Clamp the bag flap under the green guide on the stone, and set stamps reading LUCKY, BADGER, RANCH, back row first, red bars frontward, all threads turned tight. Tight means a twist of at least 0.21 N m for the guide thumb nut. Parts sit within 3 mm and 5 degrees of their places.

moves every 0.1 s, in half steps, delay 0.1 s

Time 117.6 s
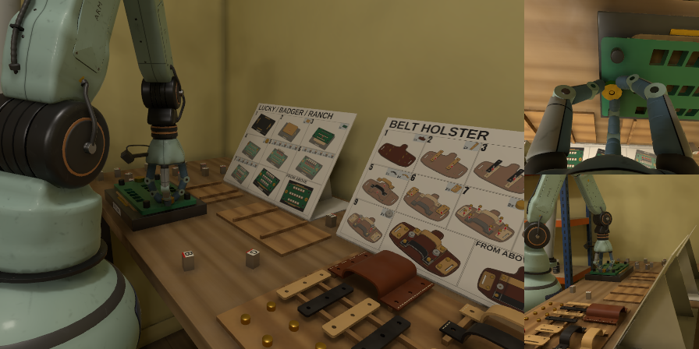C515 R446564440500600500491500600022t500481646i520504646m488513646e444428394

R498498501502596499500
R498500501502596499500i470498484m519478484
R500498500500596500500
R500498500500574500500i470498484m518477484
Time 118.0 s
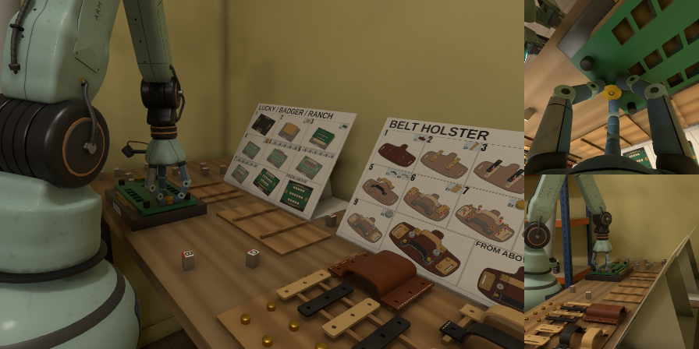C515 R446564440501600500560500580022t500481646i519505646m487512646e444428395

R500500500500536500500
Ri470498485
hold
R500498500500502500500i470499485m519477484
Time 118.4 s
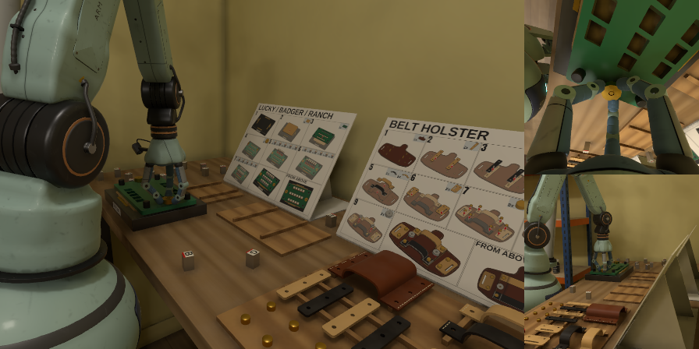C515 R446564441500600499583500556022t500481646i518506646m485512646e444428395

hold
Ri469500485m519476484
hold
Ri469501484m519475483
R502498499
Ri469502484m518475483
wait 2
R502498499500528500500t501519490i468502484m519473482
R502498499502548499500
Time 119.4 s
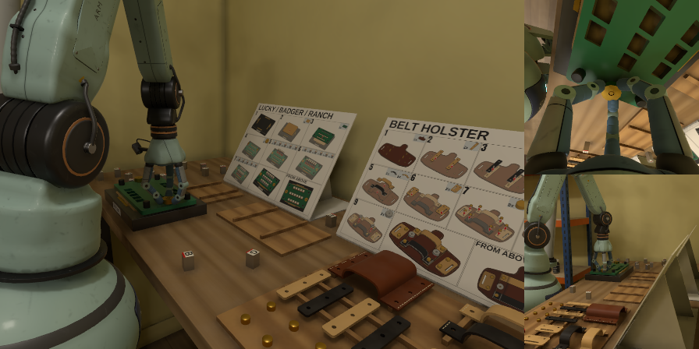C515 R445564441500600499583500556022t500481646i518507646m485512646e444428395

R502498499502536499500
hold
hold
Rt500515493i476497488m518481487
